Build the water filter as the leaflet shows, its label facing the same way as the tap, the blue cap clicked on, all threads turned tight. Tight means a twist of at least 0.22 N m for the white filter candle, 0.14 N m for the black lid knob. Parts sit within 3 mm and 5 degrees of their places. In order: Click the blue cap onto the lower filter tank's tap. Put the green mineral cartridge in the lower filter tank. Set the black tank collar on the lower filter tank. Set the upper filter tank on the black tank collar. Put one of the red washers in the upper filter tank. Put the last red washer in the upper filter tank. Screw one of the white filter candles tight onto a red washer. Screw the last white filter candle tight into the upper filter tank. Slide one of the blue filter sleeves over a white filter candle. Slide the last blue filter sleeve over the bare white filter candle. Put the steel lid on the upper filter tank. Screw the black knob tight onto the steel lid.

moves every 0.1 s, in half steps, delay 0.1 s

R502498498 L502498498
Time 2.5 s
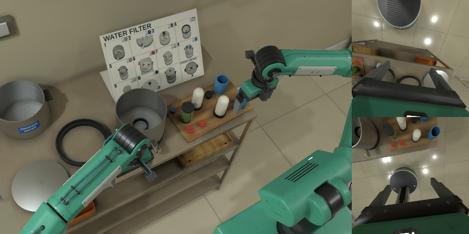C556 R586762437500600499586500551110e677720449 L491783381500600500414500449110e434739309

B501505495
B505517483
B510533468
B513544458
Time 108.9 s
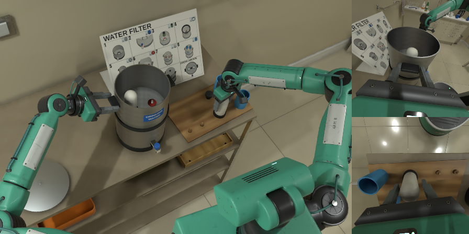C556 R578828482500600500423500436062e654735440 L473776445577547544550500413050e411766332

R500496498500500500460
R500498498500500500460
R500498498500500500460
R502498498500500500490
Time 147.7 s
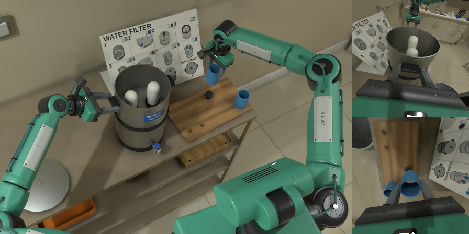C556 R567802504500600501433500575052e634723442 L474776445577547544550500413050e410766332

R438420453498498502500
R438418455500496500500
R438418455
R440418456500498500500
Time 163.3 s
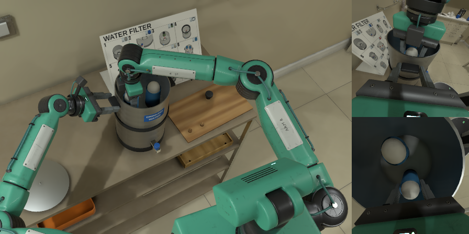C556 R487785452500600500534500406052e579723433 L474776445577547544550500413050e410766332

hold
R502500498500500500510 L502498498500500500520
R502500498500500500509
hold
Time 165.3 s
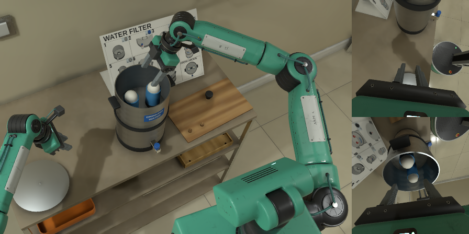C556 R501759460459589482541500409072e613723443 L436801417541588524550500414028e405758311

R565510533484492535500 L432578443480500534500
R563516533483492532500 L432578441480500534500
R561526530483494532500 L432574443482500534500
R557534528483494532500 L441564450485500529500
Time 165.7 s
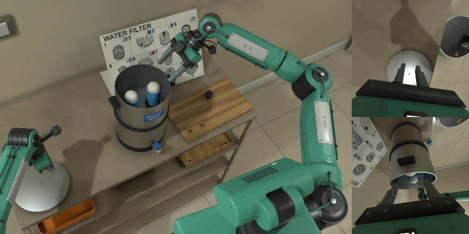C556 R516762469438571468546500411072e632738445 L419820403515599509550500414028e405758306

R554542526483494532500 L456548461488500523500
R544542521485494529500 L474528475490500515500
R533534515488496523500 L489510489495500508500
R521520508492498515500
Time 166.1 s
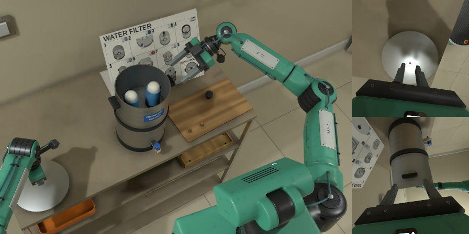C556 R526771474425551458549500413072e643754444 L411829396501600500550500413028e405759304

hold
hold
hold
hold
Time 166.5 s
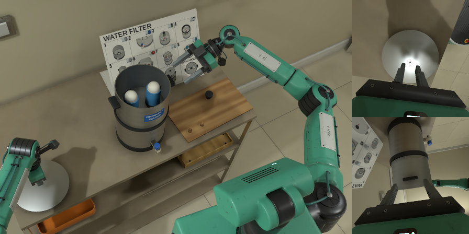C556 R528773475423547456550500413072e645759443 L410829396500600500550500413028e405759304

hold
hold
L502498500
hold
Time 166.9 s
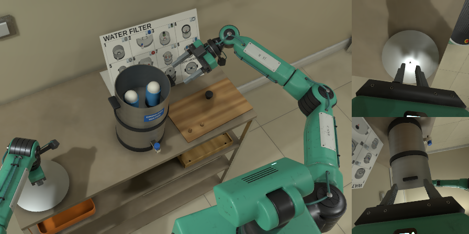C556 R527773475423547456550500413072e644759444 L410829396500600500550500413028e405759304

hold
hold
L502520498
L500540498
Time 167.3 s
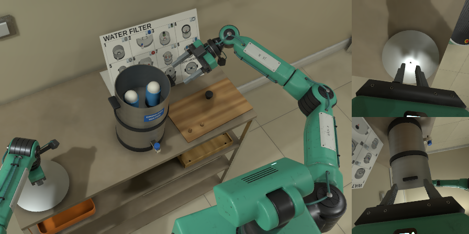C556 R527773475423547456550500413072e644759444 L410829396500600500550500413028e405759304

L500540496
L502528498
L502514498
hold
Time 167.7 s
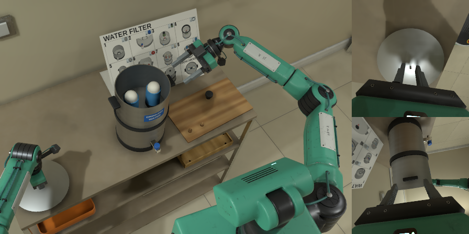C556 R527773475423547456550500413072e644759444 L410837396500600500550500413028e406762305

hold
L502496498500500500472
hold
hold
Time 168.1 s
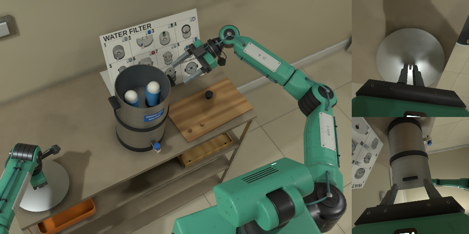C556 R527773475423547456550500413072e644759444 L410838396500600500550500413014e406762305

hold
hold
hold
L504474500
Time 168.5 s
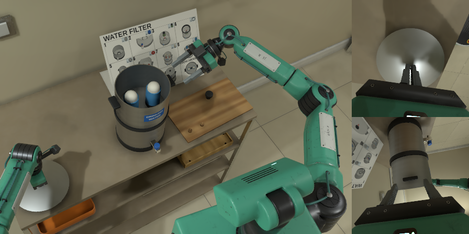C556 R527773475423547456550500413072e644759444 L410838396500600500550500413005e406762305

L510448505
L523422512e498478516
R504498498 L538406520
L545398527
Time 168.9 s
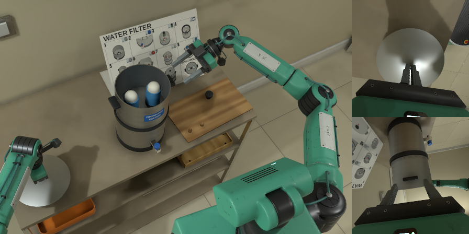C556 R527773475424547456550500413072e644759444 L412829397500600500550500414005e405759305

L549402531
L551404531
L553406532
L553406532e506472557
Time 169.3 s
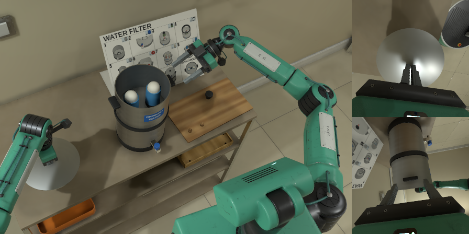C556 R527773475423547456550500413072e644759444 L422808404500600500550500414005e405755312

L555408534
L557408536
L559410536
L559412536500500502500
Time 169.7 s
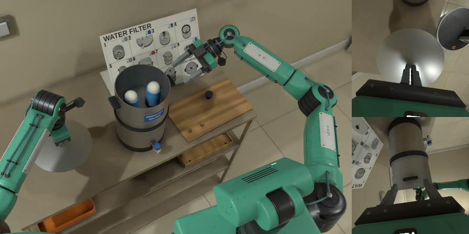C556 R527773475423547456550500413072e644759444 L434787412500600500550500414005e407750323

L561414536e523460571
Re494496501 L562416539e527440567
L564418541e532426564
L568422543e538416560
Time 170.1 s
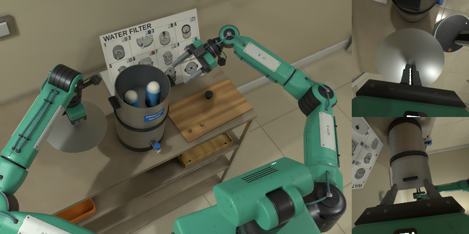C556 R527773475424547456550500413072e645759444 L447769421500600500550500413005e411741337

L571428548e544418559
L575436552e552426564
L579448554e557442568
L582466559e561462575
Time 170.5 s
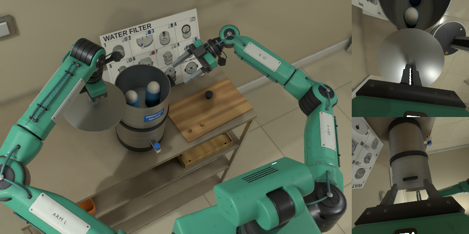C556 R528773475423547456550500413072e645758444 L460757430500600500550500413005e420723350

L586482561e564480579
L588496563e566490577
L588508561e569498575
L584518561e569504569
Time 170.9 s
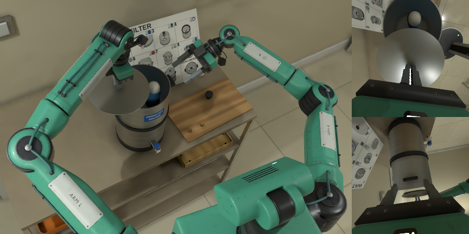C556 R528773475423547456550500413072e645758444 L480753446500600499550500413005e433717365

L579524556
L564522545
L545514531
L523506514
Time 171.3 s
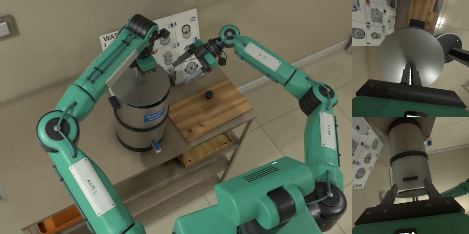C556 R528773475423547456550500413072e645759444 L495758458500600499550500413005e447718378

hold
hold
hold
hold
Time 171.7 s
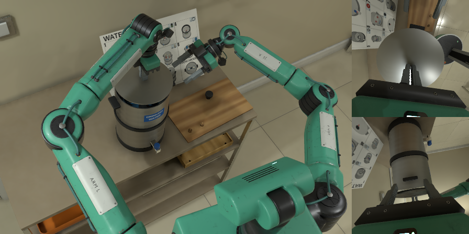C556 R528773475423547456550500413072e645758444 L497759459500600500550500413005e449719381

hold
L498496496
L497496494
hold
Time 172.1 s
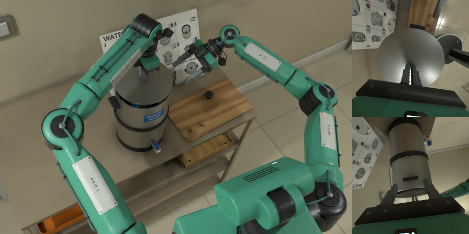C556 R528773475423547456550500413072e645759444 L497759459500600500550500413005e449719381

L498498496
hold
hold
L500508496
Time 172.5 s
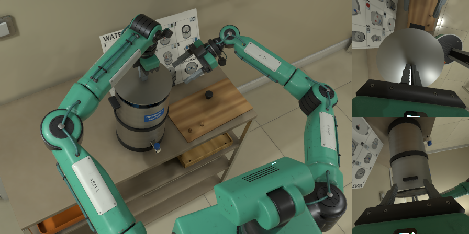C556 R528773475423547456550500413072e645759443 L497759459500600500550500413005e449719380

L501518494502500498500
L499520494
L498516496
L500516498
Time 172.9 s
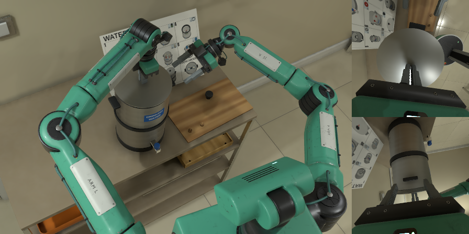C556 R528773475423547456550500413072e645759444 L497762458501600501550500413005e447721380

L500516498
hold
L498500496
hold
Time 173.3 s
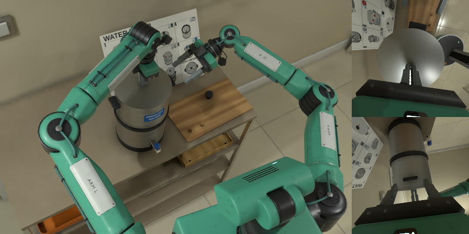C556 R528773475423547456550500413072e645758444 L497765458501600501550500413005e447723380

hold
R508512503503496494482 L498502498500500500519
R517528508507492487500 L498500498
R529542513512488481500 L500484498
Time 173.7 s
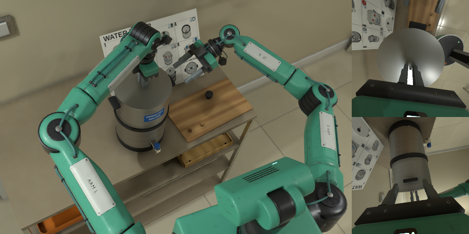C556 R529775476426550455551500414056e644758444 L497766458501600501550500413023e447723380

R538554518515486475500 L500466496502500498500e506484499
R544560521519484474500 L502464496507498489500e491488489
R544560523521484472500 L502472496512496479476
R542560522521484472500 L499476494515496473500
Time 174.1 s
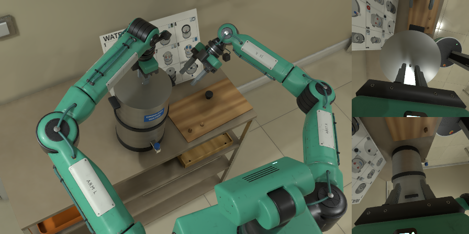C556 R536785480438564455559500419054e642756444 L497761458504600503551500414024e446720379

R542560524521484474500 L495478493517496470500
R544560525521484474500 L491482489519496468500
R544558525523486474500 L488486485519496468500
R543556527525486476500 L484488482521494468500
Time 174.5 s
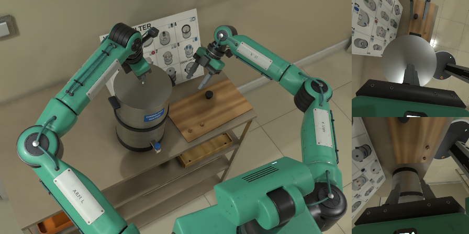C556 R545798486457581460568500427054e639754445 L496756457524596516553500415000e436725372

R543556527524484478500e488490503 L480492480521494468500
R543558527525484476500e486492503 L478496478519496468500
R543558527525484476500 L478496478519496468500
R542556526526484479500 L476498479521496468500
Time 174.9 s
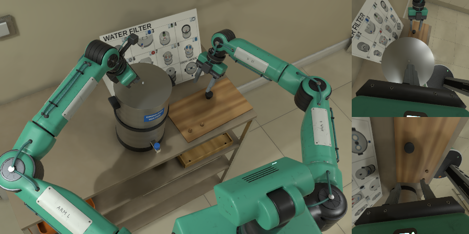C556 R555813493478594473577500436054e638753445 L492755453547582533557500418000e424734359

R542556526526484481500 L476500479521496468500
R541554528526484481500 L478500480521496470500
R538554526526486483500 L480500482523494470500
R530542521522488486500 L484504484523494470500
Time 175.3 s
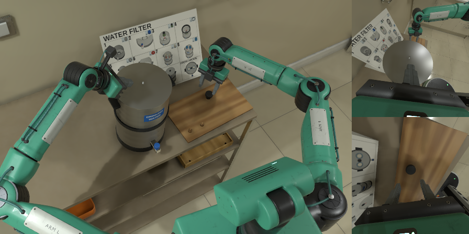C556 R563824498492599488583500445054e638754445 L487755450560566545560500420000e414746346

R523530514517492492500 L487510487523496470500e481552448
R513514507509496495500 L491514491521496470500
L495516493521496472500
L498520496516496480500
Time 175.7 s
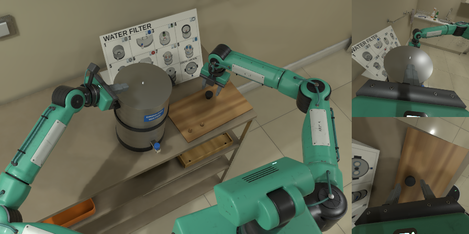C556 R568831502500600499587500450054e640755445 L484757447571541558563500423000e410756334

L500526498509498487500
L502526500505500494500
L502526498
L502520498
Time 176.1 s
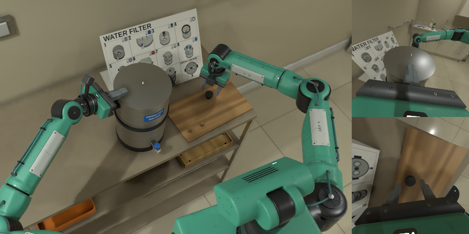C556 R568831502500600499587500450054e639755445 L483762447573531561564500423000e410764329

L502516498
L502512498
hold
hold
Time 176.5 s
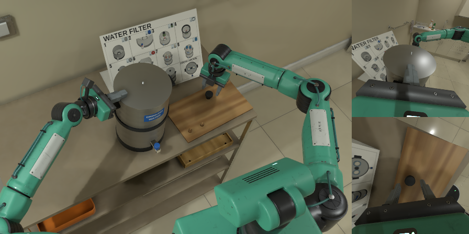C556 R568831502500600499587500450054e639755445 L483765447573530562564501423000e410766329

hold
hold
hold
hold
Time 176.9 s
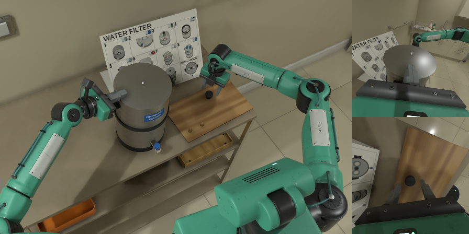C556 R568831502500600499587500450054e639755445 L483765447573529562564501423000e410766328

R500500500
hold
hold
hold
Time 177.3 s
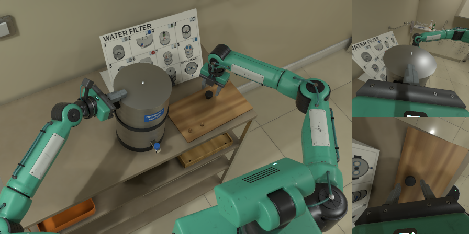C556 R567831502500600499587500450054e639755445 L483765447573529562564501423000e410766328

R500520498502500500500
R498540496
R498542496
R500528500
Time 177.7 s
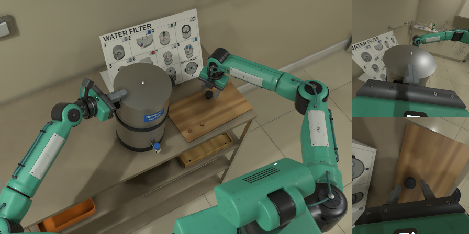C556 R567836501500600500587500450054e638757445 L483765447573529562564501423000e410767329

hold
R500502498
R500498498
R502500500500500500460
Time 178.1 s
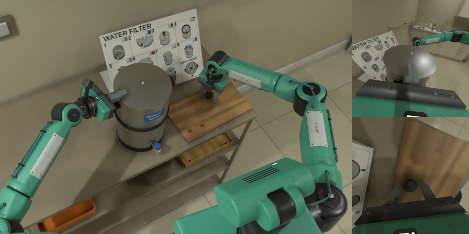C556 R567839501500600500587500450054e638759445 L483765447573529562564501423000e410766329

R502500500500500500460
R500498500500500500460
R500498498500500500467
hold
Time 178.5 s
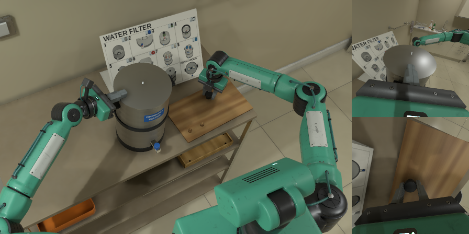C556 R567839501500600500587500450032e638759445 L483765447573529562564501423000e410766329

hold
hold
hold
R500476498500496500500
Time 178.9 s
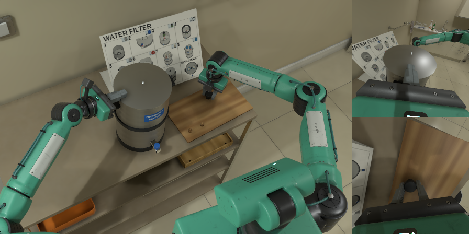C556 R567839501500600500587500450032e638759445 L483765447573529562564501423000e410766329

R496450496500490500500
R483424490500482500500
R470412481500474500500
R458404474500470500500
